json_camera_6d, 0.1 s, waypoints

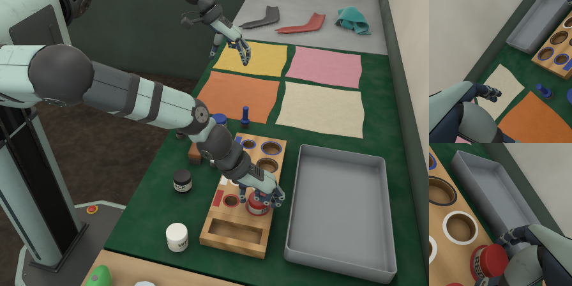R 98 128 813, 1 75 66, 99 6 -8, 55, tips 13 6 105, 20 74 106, 5 73 106, -9 35 49. L 40 -238 1030, 0 75 66, -96 -18 21, 81, tips 13 11 103, 20 -89 104, 5 -89 105, -9 -34 56. Base. Camera 681, -1 -75 -66
{"right": {"position": [0.098, 0.128, 0.813], "rotation": [0.102, -0.655, 0.749, 0.995, 0.063, -0.081], "gripper": 0.055, "thumb": [0.013, 0.006, 0.105], "index": [0.020, 0.074, 0.106], "middle": [0.005, 0.073, 0.106], "ring": [-0.009, 0.035, 0.049]}, "left": {"position": [0.040, -0.238, 1.030], "rotation": [-0.278, 0.634, -0.721, -0.961, -0.180, 0.212], "gripper": 0.081, "thumb": [0.013, 0.011, 0.103], "index": [0.020, -0.089, 0.104], "middle": [0.005, -0.089, 0.105], "ring": [-0.009, -0.034, 0.056]}, "base": [0.000, 0.000, 0.000]}

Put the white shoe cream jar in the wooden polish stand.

{"right": {"position": [0.098, 0.128, 0.813], "rotation": [0.111, -0.655, 0.747, 0.994, 0.067, -0.088], "gripper": 0.062, "thumb": [0.013, 0.002, 0.105], "index": [0.020, 0.077, 0.106], "middle": [0.005, 0.076, 0.106], "ring": [-0.009, 0.034, 0.054]}, "left": {"position": [0.040, -0.238, 1.030], "rotation": [-0.278, 0.635, -0.721, -0.961, -0.179, 0.213], "gripper": 0.081, "thumb": [0.013, 0.010, 0.103], "index": [0.020, -0.089, 0.104], "middle": [0.006, -0.089, 0.105], "ring": [-0.009, -0.034, 0.055]}, "base": [0.001, 0.000, 0.000]}
